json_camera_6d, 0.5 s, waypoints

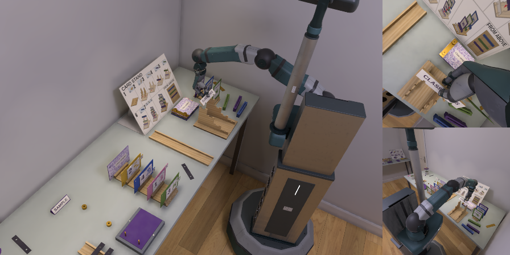R 86 -177 1799, 60 76 23, -63 28 72, 1, tips 15 38 124, 22 53 125, 4 55 125. Base. Camera 1279, 7 -72 -69
{"arm": {"position": [0.086, -0.177, 1.799], "rotation": [-0.485, 0.583, -0.652, -0.632, 0.281, 0.722], "gripper": 0.001, "thumb": [0.015, 0.038, 0.124], "index": [0.022, 0.053, 0.125], "middle": [0.004, 0.055, 0.125]}, "base": [0.000, 0.000, 0.000]}

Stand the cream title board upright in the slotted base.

{"arm": {"position": [0.086, -0.183, 1.793], "rotation": [-0.478, 0.583, -0.657, -0.637, 0.285, 0.717], "gripper": 0.000, "thumb": [0.017, 0.055, 0.118], "index": [0.020, 0.041, 0.120], "middle": [0.005, 0.049, 0.122]}, "base": [0.000, 0.000, 0.000]}
